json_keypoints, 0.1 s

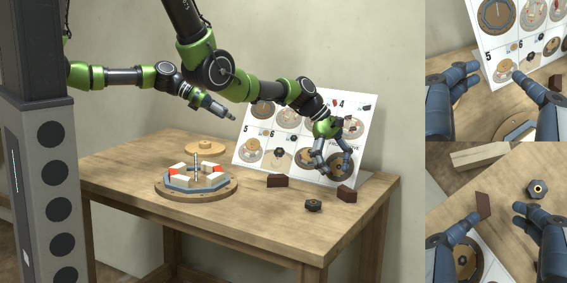R 603 -315 89, -18 -49 -85, -97 23 7, 47, tips 0 -33 145, 12 31 147, -12 31 147. L 502 64 177, 81 -15 -57, -18 -98 0, 46, tips 0 32 145, 12 -31 146, -12 -31 146. Base. Camera -436 -1231 600, 54 79 -31, 83 -56 0
{"right": {"points": [624.2, -256.4, 191.6, 635.3, -322.8, 86.7, 570.4, -307.1, 91.3], "thumb": [0.0, -32.6, 145.2], "index": [11.5, 31.4, 146.7], "middle": [-11.5, 31.3, 146.6]}, "left": {"points": [405.4, 82.5, 245.2, 496.4, 32.0, 177.0, 508.4, 96.8, 176.9], "thumb": [0.0, 32.0, 145.2], "index": [11.5, -30.9, 146.1], "middle": [-11.5, -31.0, 146.2]}, "base": [0.0, 0.0, 0.000]}

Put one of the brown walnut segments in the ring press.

{"right": {"points": [639.6, -282.3, 180.7, 654.2, -343.7, 73.3, 589.0, -328.8, 76.8], "thumb": [0.0, -32.3, 145.2], "index": [11.5, 31.5, 146.6], "middle": [-11.5, 31.4, 146.5]}, "left": {"points": [411.8, 10.2, 222.2, 496.5, -50.7, 154.3, 516.0, 12.4, 154.2], "thumb": [0.0, 32.2, 145.2], "index": [11.5, -31.0, 146.1], "middle": [-11.5, -31.1, 146.1]}, "base": [0.0, 0.1, 0.000]}
